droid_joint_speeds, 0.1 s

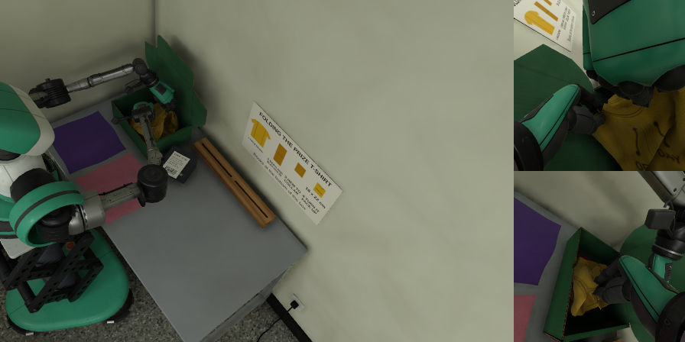R joints 86 11 -96 78 72 -42 3, 526 139 152, 18 -2 -98, 38 93 5, 0, tips 14 40 125, 22 50 126, 3 49 126, -13 47 122, -27 49 109. L joints 59 23 -36 60 68 -71 -62, 647 157 149, 22 6 -97, -30 95 -1, 0, tips 16 -43 123, 21 -59 126, 4 -57 126, -13 -51 122, -27 -53 109. Torso joints 312. Base. Camera -41 -822 1534, 48 30 -82, 74 -64 19

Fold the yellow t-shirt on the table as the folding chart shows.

[0.01, -0.01, 0.00, 0.02, -0.02, -0.01, 0.04, 1.00, 0.000, 0.000, 0.000, 0.000, 0.000, 0.000, 0.000, 0.000, 0.000, 0.000, 0.000, 0.000, 0.000, 0.000, 0.000, -0.01, 0.01, 0.00, 0.02, 0.00, 0.00, 0.01, 1.00, 0.000, 0.000, 0.000, 0.000, 0.000, 0.000, 0.000, 0.000, 0.000, 0.000, 0.000, 0.000, 0.000, 0.000, 0.000, 0.000, 0.000, 0.000, 0.00]
